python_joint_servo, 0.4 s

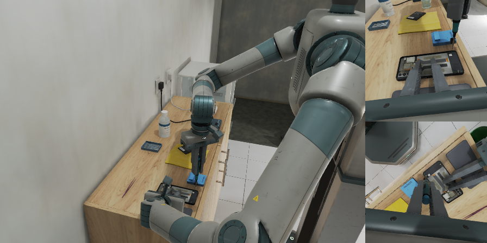R joints 58 2 -89 106 -122 98 -30, 407 113 113, 1 0 -100, 75 66 1, 14. L joints 30 49 -67 88 -55 45 -97, 479 156 19, 0 -87 -49, -100 0 0, 22. Torso joints 792. Base. Camera 282 878 726, 21 -86 -47, -97 -25 3
right.servo_j([1.017, 0.042, -1.548, 1.846, -2.122, 1.711, -0.532])
right.gripper.move(0.014)
left.servo_j([0.518, 0.859, -1.161, 1.531, -0.962, 0.786, -1.701])
left.gripper.move(0.022)
torso.move(0.792)
base.move(0.000, 0.000, 0.000)

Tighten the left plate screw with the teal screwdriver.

right.servo_j([1.162, 0.035, -1.697, 1.839, -2.006, 1.551, -1.371])
right.gripper.move(0.000)
left.servo_j([0.525, 0.858, -1.175, 1.528, -0.958, 0.780, -1.703])
